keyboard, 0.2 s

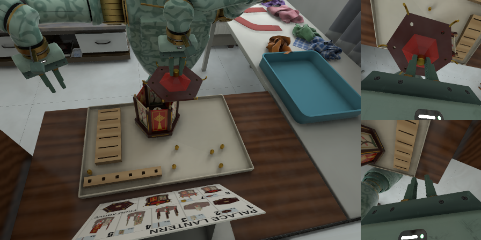R -351 454 444, 1 100 0, -76 0 -65, 20. L 17 440 530, 1 100 0, -98 1 -18, 20. Base. Camera 721, 6 80 59, 100 -7 0

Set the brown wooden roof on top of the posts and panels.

L> a4 f14 x20
